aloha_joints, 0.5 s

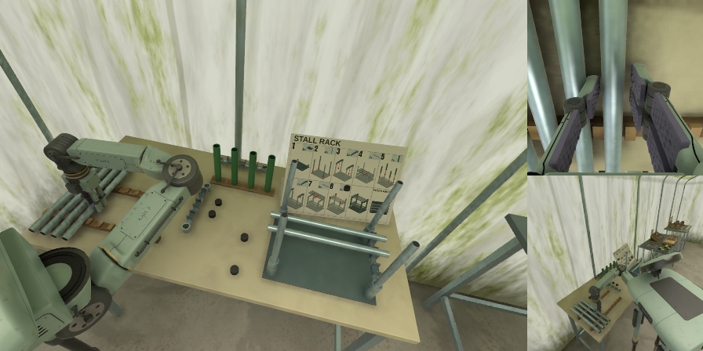R joints -4 106 -81 120 -72 89 95, 385 376 32, 0 1 -100, 51 -86 -1, 32. Torso joints 568. Base. Camera 313 -408 781, 57 44 -70, 67 -74 9
[-0.077, 1.849, -1.418, 2.095, -1.262, 1.554, 1.660, 0.26, 0.568, 0.000, 0.000, 0.000]

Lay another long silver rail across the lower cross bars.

[-0.083, 1.846, -1.427, 2.096, -1.269, 1.547, 1.664, 0.17, 0.568, 0.000, 0.000, 0.000]
